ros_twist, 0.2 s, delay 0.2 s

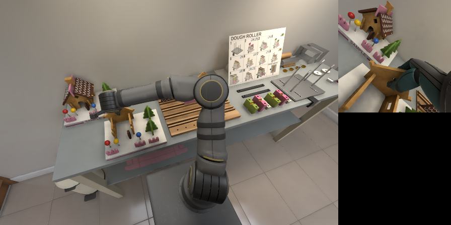R 468 243 957, 3 3 -100, 100 -1 3, 3, tips 13 31 104, 17 46 106, 3 47 105. Base. Head -18 52. Camera 11 136 1468, 59 -19 -79, -31 -95 0

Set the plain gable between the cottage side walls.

twist: {linear: {x: 0.001, y: -0.001, z: -0.011}, angular: {x: 0.00, y: 0.00, z: 0.00}}
gripper: {position: 0.001}
thumb: {thumb_x: 0.000, thumb_y: 0.000, thumb_z: 0.000}
index: {index_x: 0.000, index_y: 0.000, index_z: 0.000}
middle: {middle_x: 0.000, middle_y: 0.000, middle_z: 0.000}
cmd_vel: {linear: {x: 0.000, y: 0.000}, angular: {z: 0.00}}
head: {pan: 0.00, tilt: 0.00}
